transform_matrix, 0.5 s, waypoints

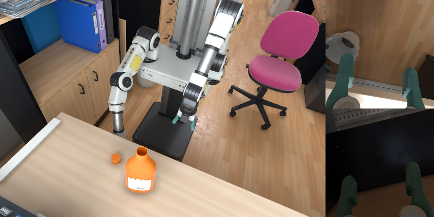R 668 -93 540, 93 12 -34, -13 99 -1, 72. L 376 156 801, 3 0 -100, 0 100 0, 72. Camera 964 212 1512, -65 -18 -73, -38 92 11
right matrix: -0.340 -0.128 0.932 0.668 -0.055 0.992 0.116 -0.093 -0.939 -0.012 -0.344 0.540; gripper: 0.072
left matrix: -1.000 0.000 0.028 0.376 0.000 1.000 0.001 0.156 -0.028 0.001 -1.000 0.801; gripper: 0.072

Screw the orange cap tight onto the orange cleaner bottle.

right matrix: -0.514 0.052 0.856 0.561 -0.276 0.935 -0.222 -0.087 -0.812 -0.350 -0.466 0.584
left matrix: -0.751 0.012 0.660 0.497 -0.028 0.998 -0.049 0.157 -0.659 -0.056 -0.750 0.846
